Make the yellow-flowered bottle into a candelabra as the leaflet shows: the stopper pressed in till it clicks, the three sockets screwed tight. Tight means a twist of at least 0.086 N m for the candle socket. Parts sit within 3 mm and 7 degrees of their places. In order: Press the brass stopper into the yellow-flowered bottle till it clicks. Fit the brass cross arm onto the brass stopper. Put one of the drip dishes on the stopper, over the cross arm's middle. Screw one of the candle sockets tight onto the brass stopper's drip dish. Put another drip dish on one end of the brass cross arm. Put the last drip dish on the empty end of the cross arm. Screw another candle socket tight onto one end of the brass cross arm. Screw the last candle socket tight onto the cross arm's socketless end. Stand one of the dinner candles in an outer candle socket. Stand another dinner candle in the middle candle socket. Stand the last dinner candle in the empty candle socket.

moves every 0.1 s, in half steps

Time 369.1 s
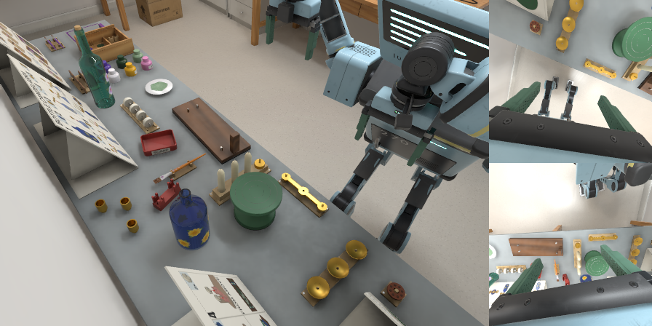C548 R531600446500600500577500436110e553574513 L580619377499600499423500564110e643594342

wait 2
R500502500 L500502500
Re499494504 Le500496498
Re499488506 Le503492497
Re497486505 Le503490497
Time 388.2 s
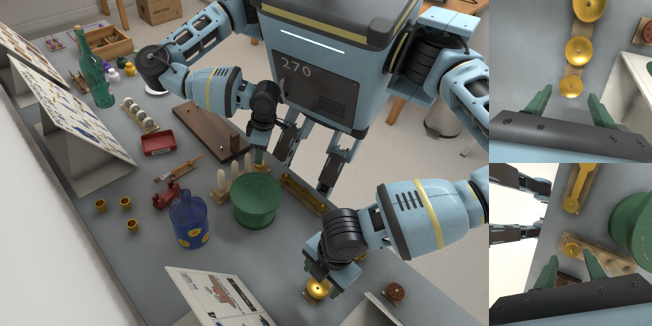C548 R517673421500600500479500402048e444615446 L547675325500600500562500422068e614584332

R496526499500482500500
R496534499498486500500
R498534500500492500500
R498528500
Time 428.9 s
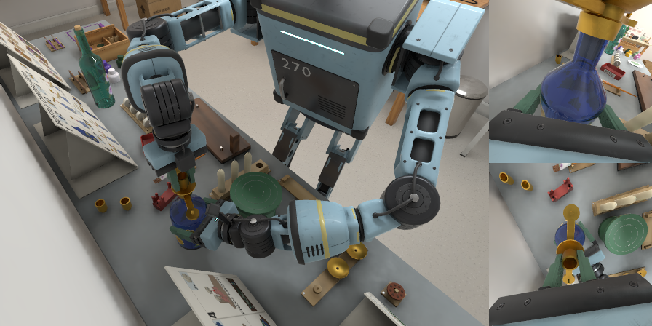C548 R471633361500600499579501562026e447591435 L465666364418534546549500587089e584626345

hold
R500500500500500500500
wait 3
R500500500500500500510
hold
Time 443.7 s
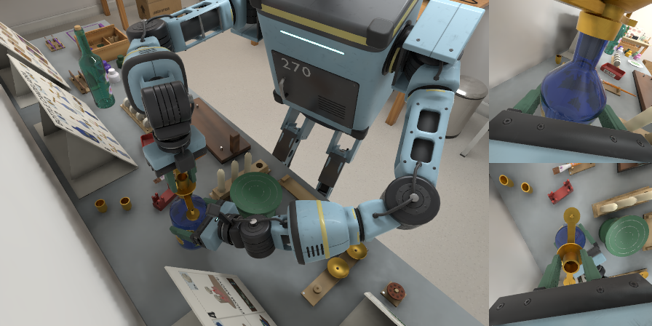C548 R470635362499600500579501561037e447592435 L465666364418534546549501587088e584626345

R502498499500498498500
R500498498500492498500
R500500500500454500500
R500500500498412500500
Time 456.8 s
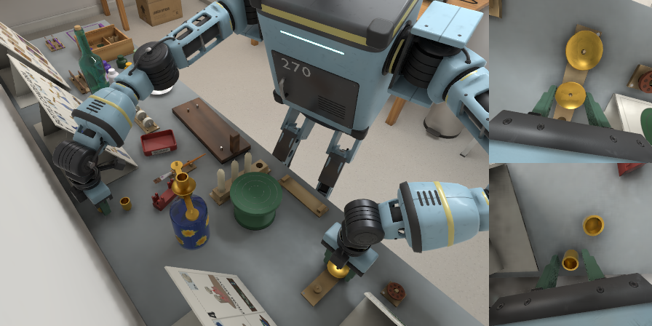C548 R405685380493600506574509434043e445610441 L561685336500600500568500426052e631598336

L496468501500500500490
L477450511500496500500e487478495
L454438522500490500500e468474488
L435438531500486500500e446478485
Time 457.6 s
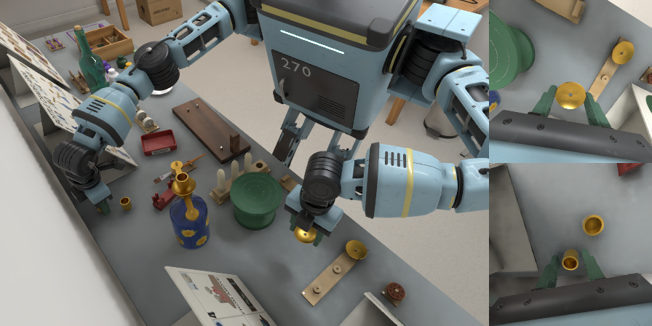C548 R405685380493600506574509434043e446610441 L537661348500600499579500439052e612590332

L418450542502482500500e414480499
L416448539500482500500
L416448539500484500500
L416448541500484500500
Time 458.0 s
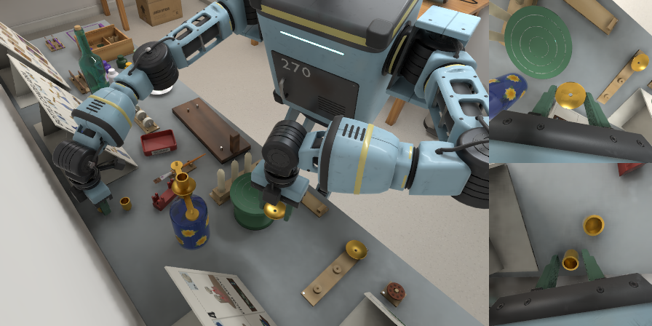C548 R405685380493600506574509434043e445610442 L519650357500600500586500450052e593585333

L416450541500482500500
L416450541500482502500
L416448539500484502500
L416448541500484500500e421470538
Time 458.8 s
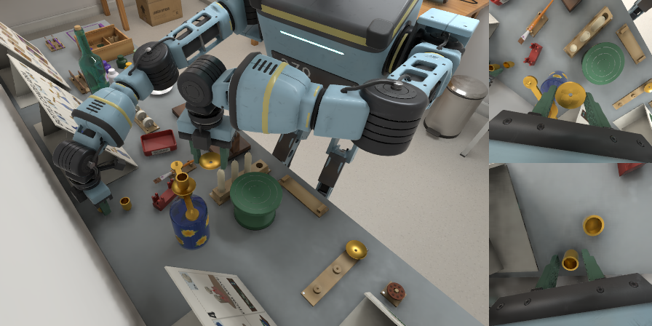C548 R405685380493600506574509434043e445610441 L481629376500600500597500474052e557575350

L409474544500482502500
L416494541500482502500
L427512536498484501500
L456528520
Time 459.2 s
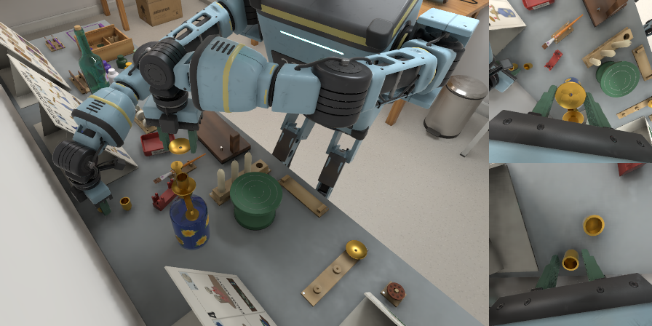C548 R405685380493600506574509434043e445610441 L465629385500600500599500486052e541575366

L484532506500498500500
L499522498
hold
hold
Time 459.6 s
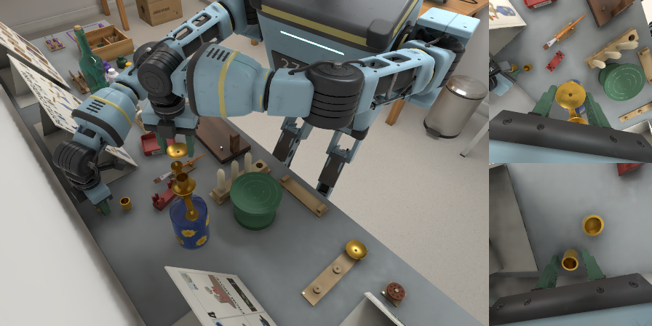C548 R405685380493600506574509434043e445610441 L464632385500600500599500487052e539578368

hold
hold
hold
L501502496
L500502492
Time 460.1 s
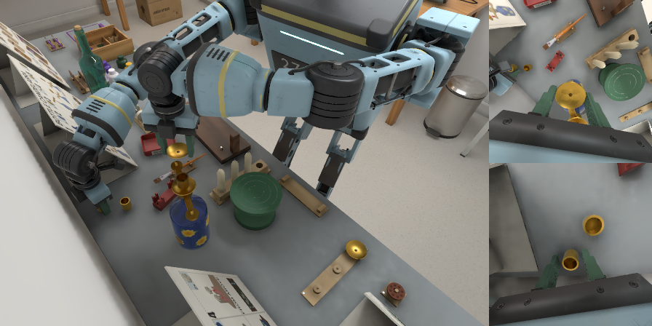C548 R405685380493600506574509434043e445610441 L464633385500600500599500487052e539578368

L499500489
L499500489
L499500489
L499500487
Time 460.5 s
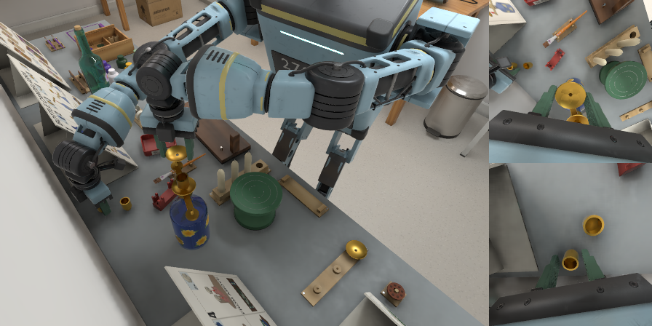C548 R405685380493600506574509434043e445610441 L463633382500600500599500486052e539578368

L499500487
L499502489
L499502489
L499502489
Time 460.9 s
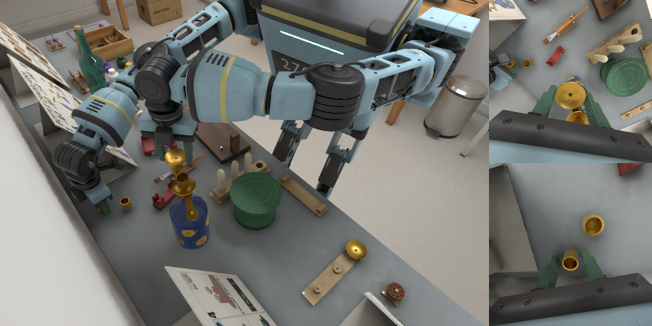C548 R405685380493600506574509434043e445610441 L463633380500600500599500486052e539579367

L500502492
L499506496
L500508500
L501510504
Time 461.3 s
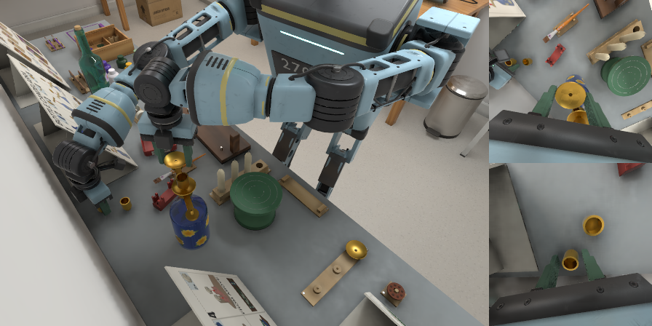C548 R405685380493600506574509434043e445610441 L463634379500600500599500487052e539579367

L501510502
L500512500
L500512500
L500510500
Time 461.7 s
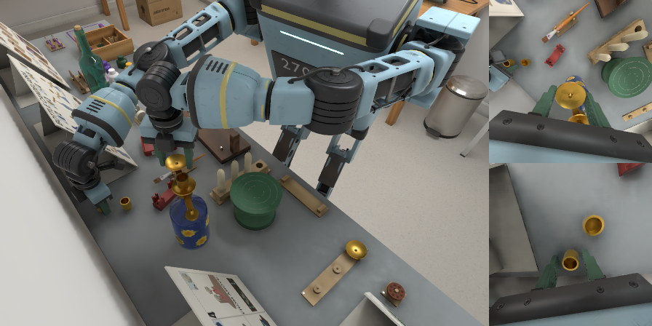C548 R405685380493600506574509434043e445610441 L463637379500600500599500487052e539581367

L500506500
hold
hold
L500504500500500500515
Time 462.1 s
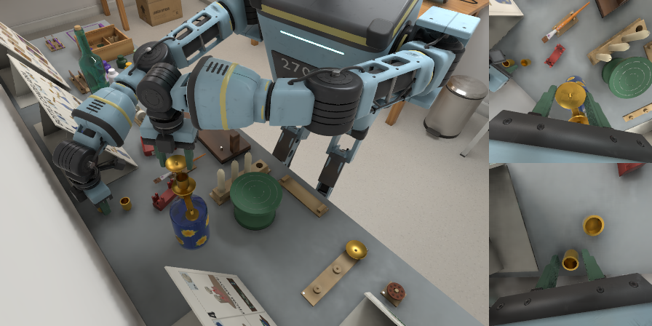C548 R405685380493600506574509434043e445610441 L463637379500600500599500487053e539581367

hold
hold
hold
L500492500
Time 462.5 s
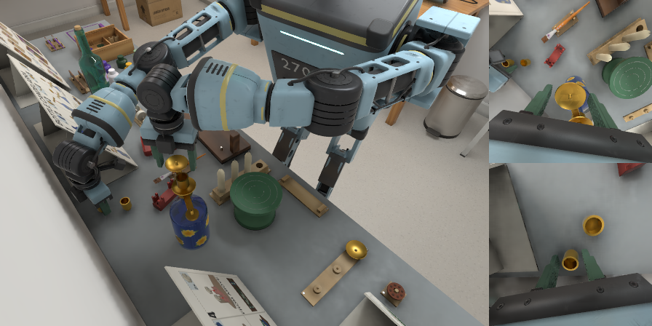C548 R405685380493600506574509434043e445610441 L463638379500600500599500487067e540581367

L500478500
L502458499
L511436497500498500500
L531432491
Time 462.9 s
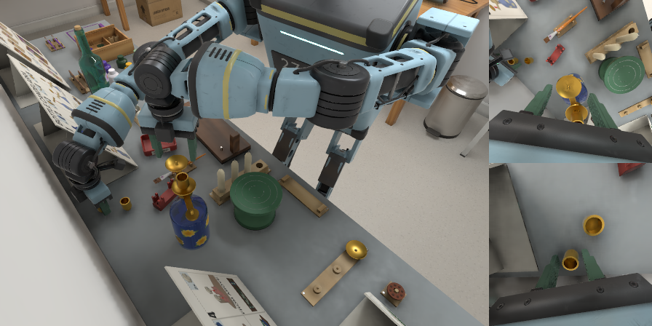C548 R405685380493600506574509434043e445610441 L465627379499600500599501487067e541576366

L566460483500496500500
L593496475500494500500
L599520473500494498500
L599534475500494498500
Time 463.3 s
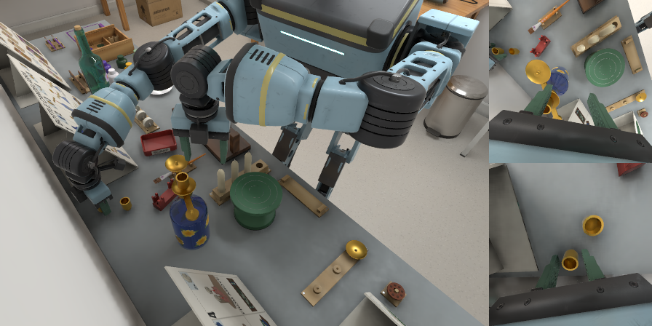C548 R405685380493600506574509434043e445610441 L484626373499600499600501491067e555573352

L598540477502492499500
L599542475502492499500
L597544474500494498500
L596544476500494498500
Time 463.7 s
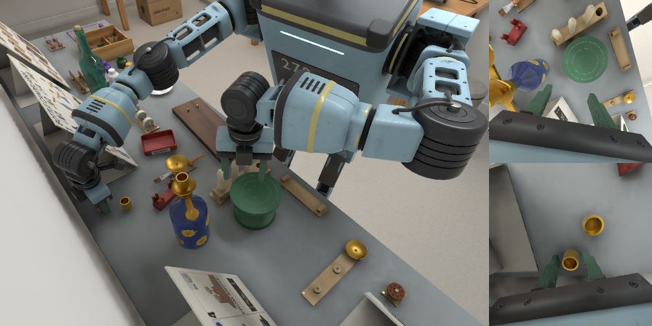C548 R405685380493600506574509434043e445610441 L505636368499600499600501497067e574576339

L594544476500494498500e586516468
L594542476500494500500e591514473
L594542476500494500500e592516479
L594544476500494498500e593520484
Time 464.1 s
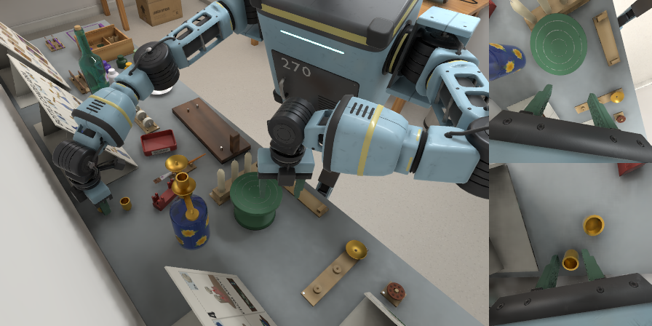C548 R405685380493600506574509434043e446610441 L526645362499600499600501501067e594580333

L594544476500494498500e597522489
L596542476500494498500e600522496
L594540476500494500500e600520504
L594544478500494500500e600522510
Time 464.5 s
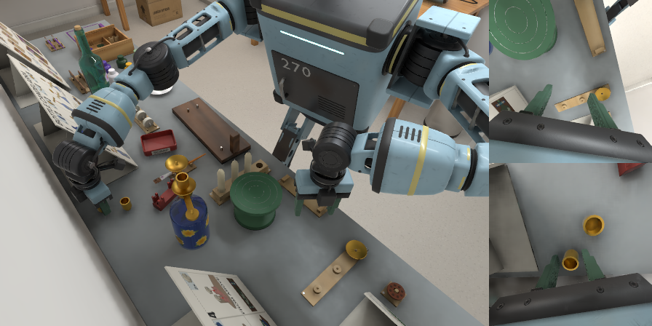C548 R405685380493600506574509434043e445610441 L546655357499600500600501506067e616585332

L594542476500494498500e603518517
L594542476500494498500
L592544477500494500500
L586546478500494500500
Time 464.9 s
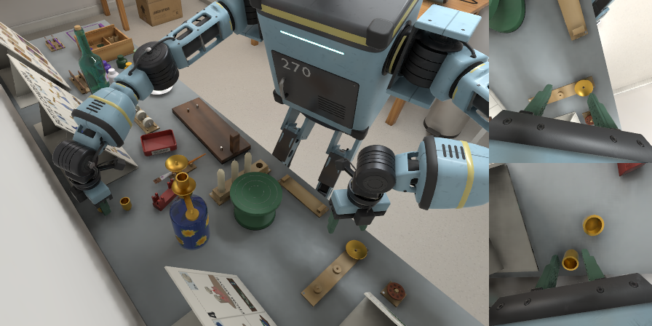C548 R405685380493600506574509434043e445610441 L567664351499600500599501511067e638589338

L575550481500494500500
L557550485
L529544491
L509534498
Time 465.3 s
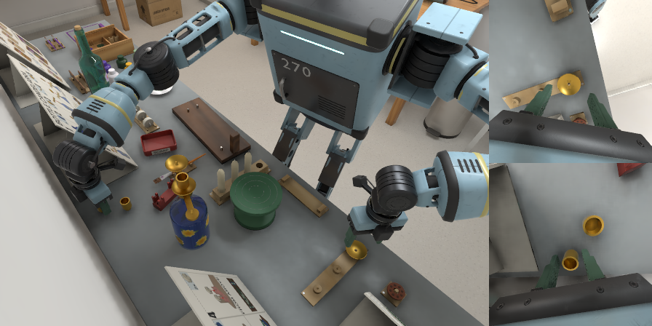C548 R405685380493600506574509434043e445610441 L577674349499600500599501513067e649593343

L500518500
hold
hold
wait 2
L498508500
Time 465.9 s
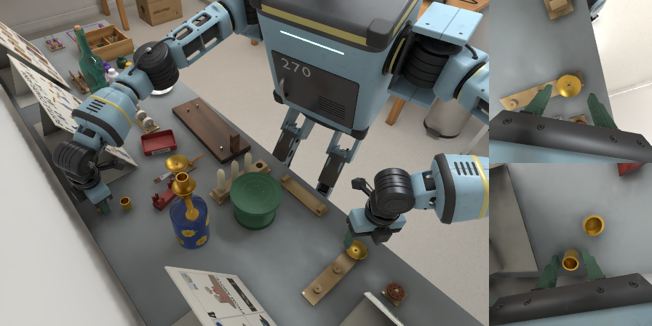C548 R405685380493600506574509434043e445610441 L577676349499600500599501513067e649594343

L496520499
L496532499e483504492
L499536498
L500532498
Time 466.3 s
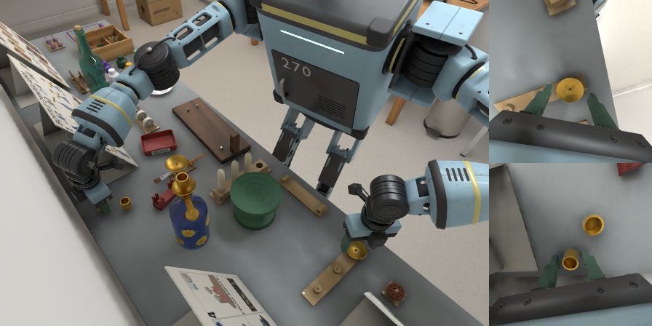C548 R405685380493600506574509434043e446610441 L576682348500600500599501513067e646595342

L501526502
L500512500
L498504500
hold
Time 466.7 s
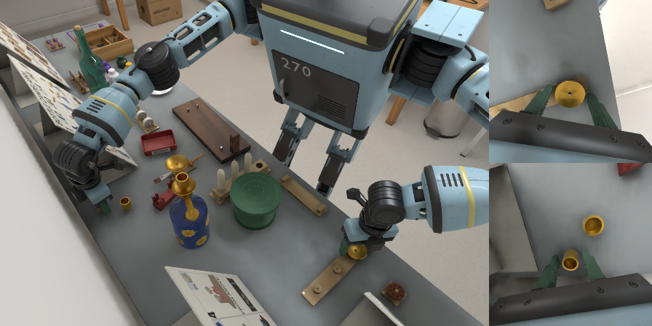C548 R405685380493600506574509434043e446610441 L576685348500600500599500513067e645596341

L500500500
L500500500500500500460
L500500500500500500460
L500500500500500500460
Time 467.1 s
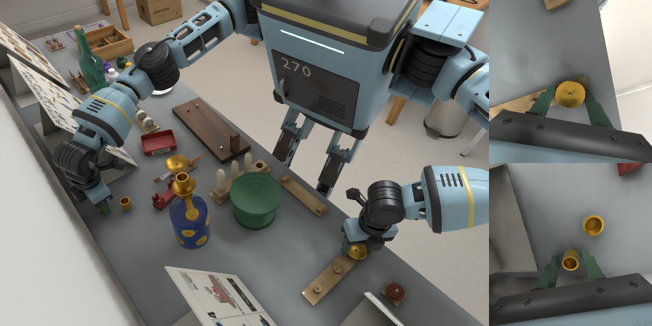C548 R405685380493600506574509434043e446610441 L576685348499600500599501513053e645596341

L500500500500500500460
L500496500500500500490
L500484500500500500490
L496466499500500500490
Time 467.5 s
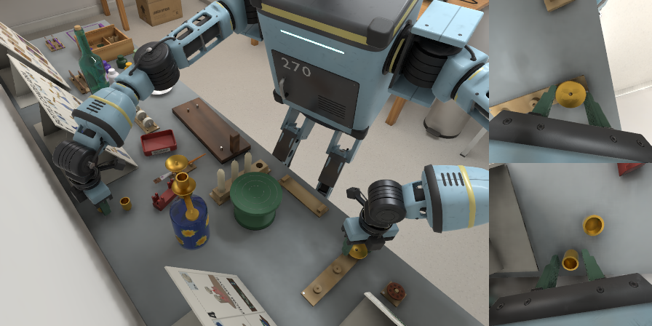C548 R405685380493600506574509434043e446610441 L576684348499600500599501513052e645596342

L473448500500498500500
L447436499
L426436500500496498500e433480469
L414440499500496498500e420474466
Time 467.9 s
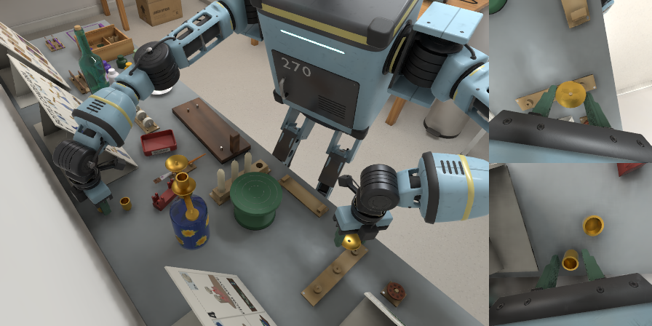C548 R405685380493600506574509434043e446610441 L566671348500600500599500515052e638592338

L409442500500496500500e415474471
L407444500500496500500
L407446502500496500500
L405446501500496500500
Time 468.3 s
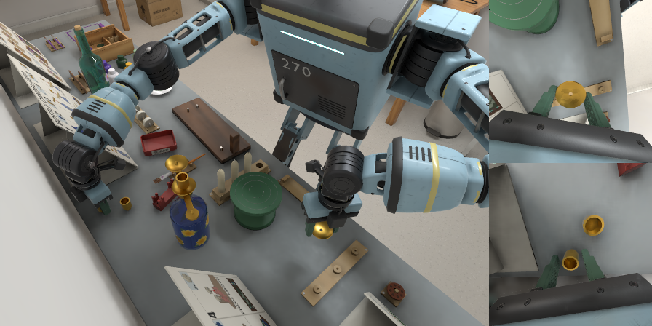C548 R405685380493600506574509434043e445610441 L546659349500600500598500517052e619587333

L405446499500496500500
L407444500500496502500
L407444502500496502500e412472505
L405446501500496500500e411468511
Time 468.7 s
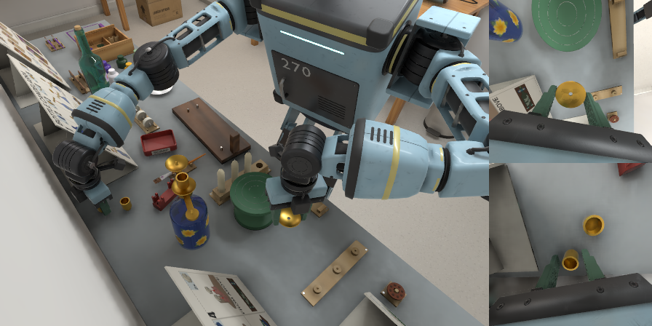C548 R405685380493600506574509434043e445610441 L525646349500600500598500521052e600582332

L405446499500496500500
L407444500500496502500
L407446500500496502500
L405446499498496500500
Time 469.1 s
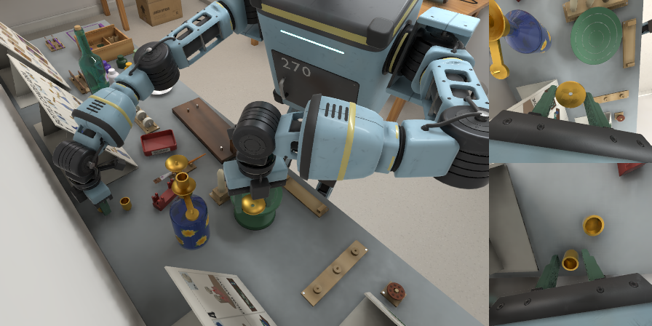C548 R405685380493600506574509434043e446610441 L505634349500600500597500523052e581576337

L405448501498494500500
L403452501
L405460499500496502500
L409468500500496502500
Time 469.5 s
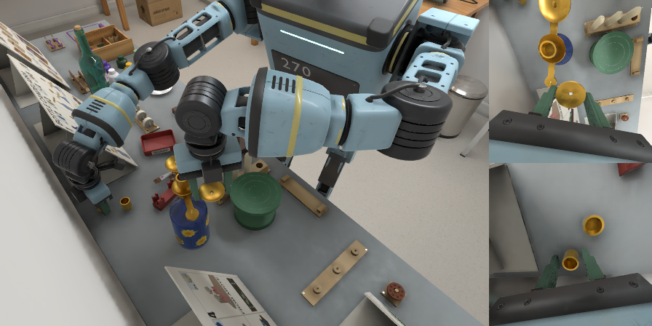C548 R405685380493600506574509434043e446610441 L484624350500600501596500527052e561573347

L434502500
L465540500498498501500
L488556497
L499546498
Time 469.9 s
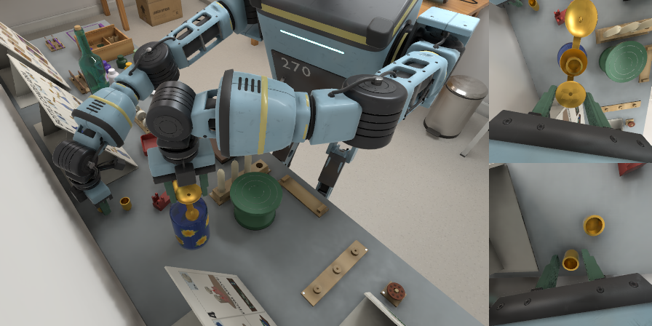C548 R405685380493600506574509434043e446610441 L474629350500600500596500528052e552577354

L502526499
hold
L500500500
hold
hold
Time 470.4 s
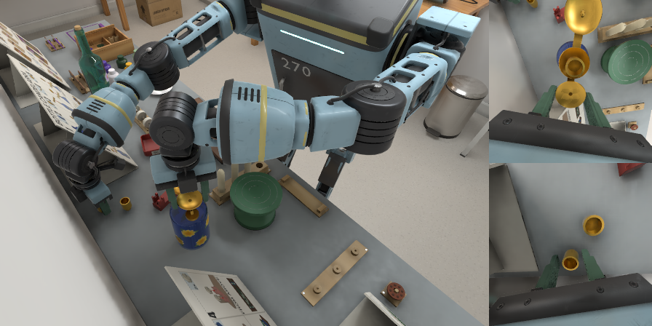C548 R405685380493600506574509434043e446610441 L475632350500600500596500528052e552578354

hold
L501500496
L502500492
L503500488
L503500488
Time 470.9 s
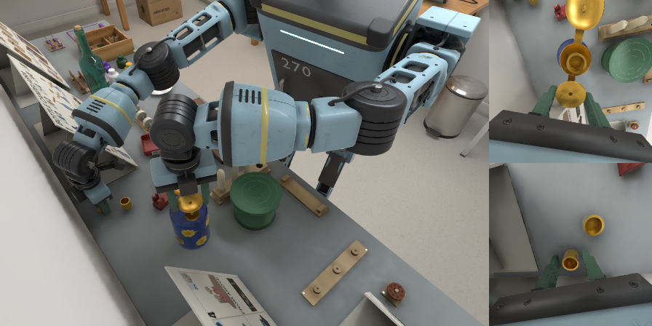C548 R405685380493600506574509434043e446610441 L475632348500600500596500528052e552578353

L503500488
L503500488
L503500488
L502500490
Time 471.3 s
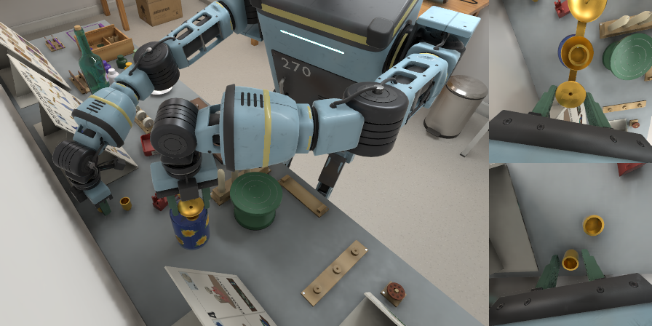C548 R405685380493600506574509434043e446610441 L476632346500600500596500528052e553579353

L499502494
L499506496
L500508500
L500510502
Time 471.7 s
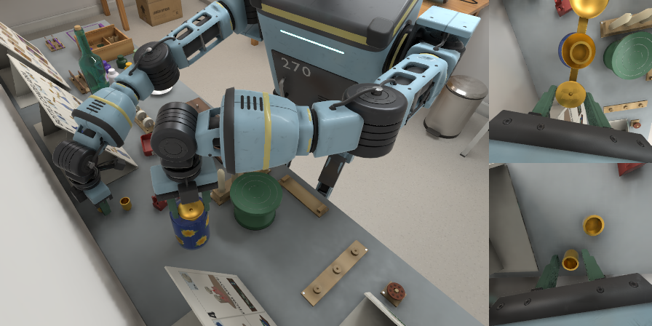C548 R405685380493600506574509434043e446610441 L476634345500600500596501528052e553579353

L500510502
L500512502
L500512500
L500512500
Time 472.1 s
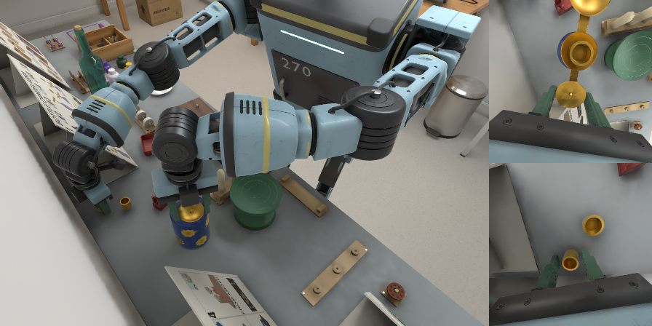C548 R405685380493600506574509434043e446610441 L475636345500600500596500528052e553581353

L500508500
hold
hold
R500500500500500500460 L500504500500500498540
R500500500500500500460 L500504500500500498540
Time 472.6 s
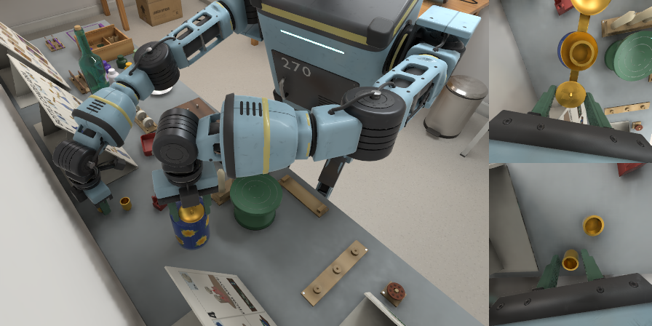C548 R405685380493600506574509434033e446610441 L476637345500600500596500528061e552581353

R498500500500500500467 L500502500500500500540
L500498500500500500535
hold
hold
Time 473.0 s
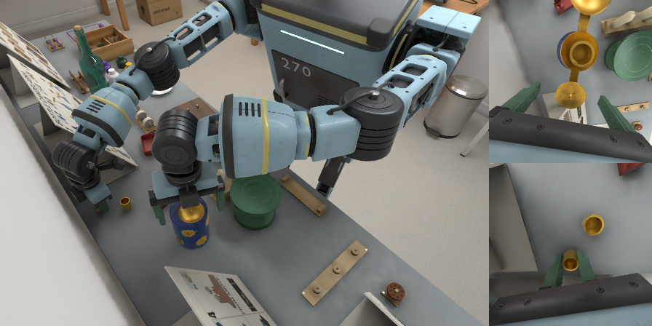C548 R405685380493600506574509434026e446610441 L475637345500600500596500528110e552581353

L500496498
L500482498
R502496500 L504466499
R502482499 L518448502505496505500
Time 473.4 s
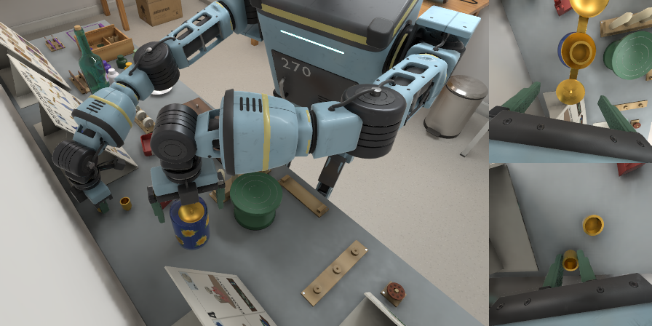C548 R405685380493600506574509434026e445610441 L476633345500600500596500528110e553579353

R505462497500502500500 L536444505510492509500
R515440498500510500500 L565462504518488513500
R525426498498520500500 L589488507522486518500
R539420499498538500500 L599500510528482521500
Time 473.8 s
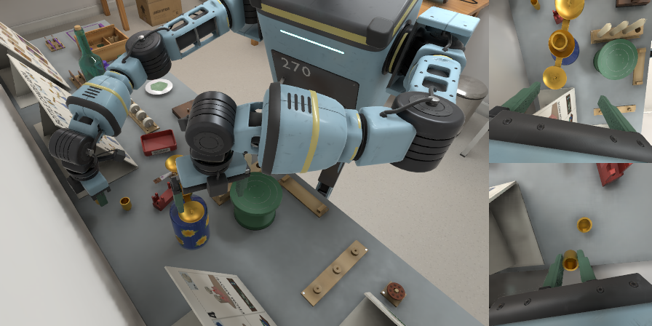C548 R408673380493600506569509428026e439604447 L489625346490599510593506536110e571577341

R549420500498554500500 L596506511532480522500e645528447
R555424501496562499500 L571518511536476527500
R555426503496564499500 L542530514542472531500
R553426501496564499500e487464518 L511536513543472533500
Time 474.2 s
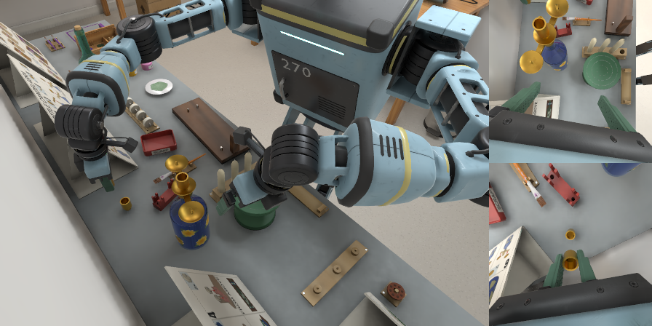C548 R419657380495600505532507405026e434597454 L504628349466589531583512555110e600586332

R556428499497564497500e491464512 L491542510543472533500
R555428501497564497500 L478546507545470534500
R555430503499564498500 L471550507543470533500
R555426501498564500500 L464556505541472533500
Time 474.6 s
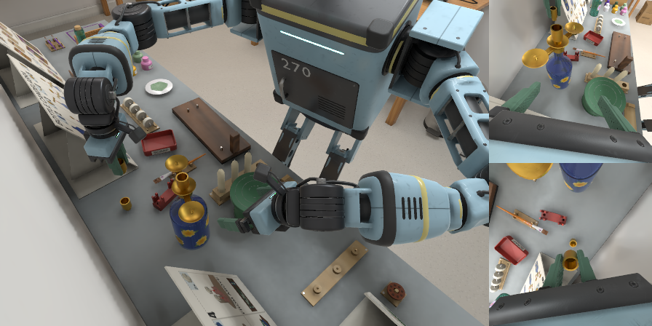C548 R431641381499600504484503401026e432590457 L500638350438564546566510575110e611602333

R556428499496562499500 L458566504537474532500
R557432502496562499500 L456570504529478526500
R557436502498564500500 L456568504520484517500
R565452502498564500500 L464554504516490512500
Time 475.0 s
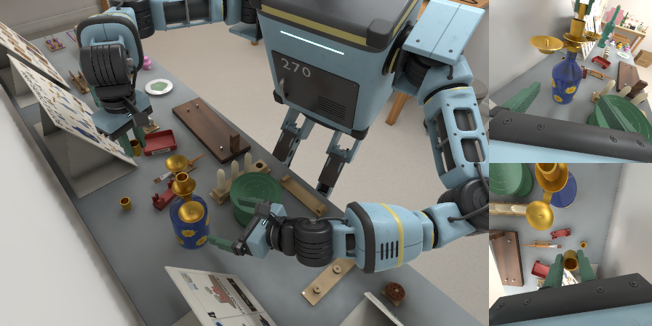C548 R444626381499600501441500419026e432584457 L491652351421539547552502585110e610621339

R572474501498562500500 L475538502510494509500
R576498502500558498500 L487518501
R571516503502552499500
R551526502502536500500 L500500500500498500500
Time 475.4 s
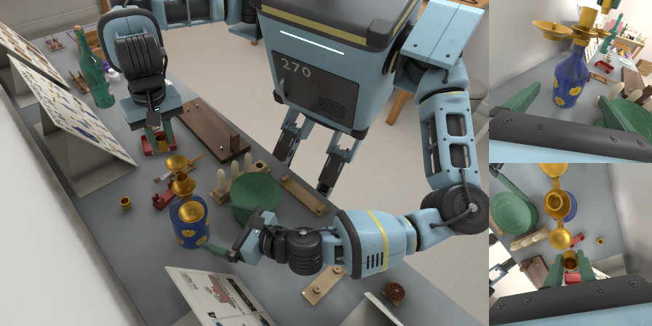C548 R459625382500600500412500452026e433584454 L487657351418534547550500587110e607627341

R527528500500520500500
R510520500
hold
hold
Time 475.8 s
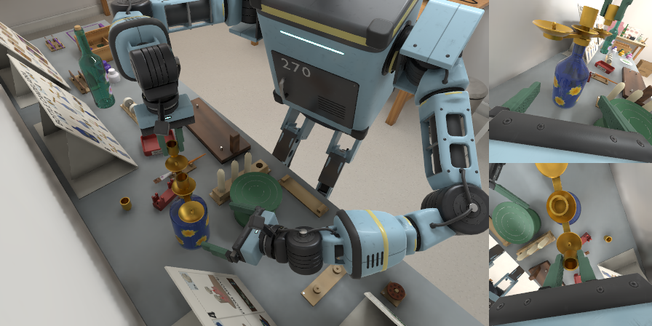C548 R463629382500600500409500460026e434586453 L487657351418534546549500587110e607627341

hold
hold
L488504505
L476510515
L461516523
